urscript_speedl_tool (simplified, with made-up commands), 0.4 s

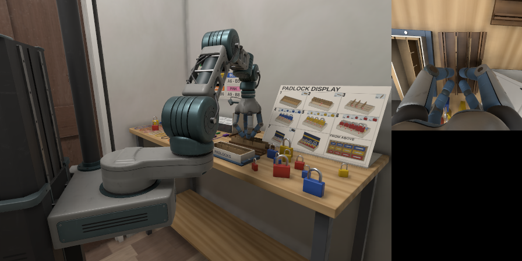R 221 258 953, 0 100 0, 100 0 -5, 23, tips 0 -21 158, 21 0 158, 0 21 158, -21 0 158. Base. Camera 1146, -1 24 97, 100 4 0

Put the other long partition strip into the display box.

speedl(in_tool([0.002, -0.004, 0.010, 0.00, -0.01, -0.02]), a=5)
rq_move(219)
set_thumb([0.000, 0.000, 0.000])
set_index([0.000, 0.000, 0.000])
set_middle([0.000, 0.000, 0.000])
set_ring([0.000, 0.000, 0.000])
set_base([0.000, 0.000, 0.000])
